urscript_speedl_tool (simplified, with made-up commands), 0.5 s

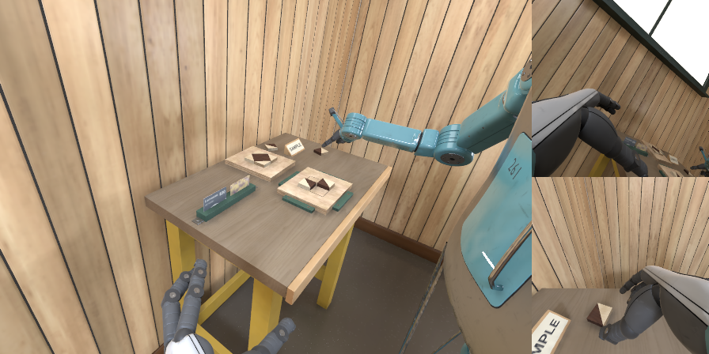R 296 408 1035, -43 73 54, 78 0 62, 47, tips 15 4 124, 15 89 125, 7 43 74. L -6 277 207, 31 12 94, 89 31 -33, 96, tips 15 12 123, 21 -106 124, 4 -106 125. Base. Camera 476, 4 49 87, 100 -8 0

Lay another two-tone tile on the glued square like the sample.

right: speedl(in_tool([0.005, 0.009, 0.011, -0.03, 0.00, 0.05]), a=5)
right: rq_move(130)
right: set_thumb([0.000, 0.000, 0.000])
right: set_index([0.000, 0.000, 0.000])
right: set_middle([0.000, 0.000, 0.000])
left: speedl(in_tool([0.000, 0.000, 0.000, 0.00, 0.00, 0.00]), a=5)
left: rq_move(0)
left: set_thumb([0.000, 0.000, 0.000])
left: set_index([0.000, 0.000, 0.000])
left: set_middle([0.000, 0.000, 0.000])
set_base([0.000, 0.000, 0.000])
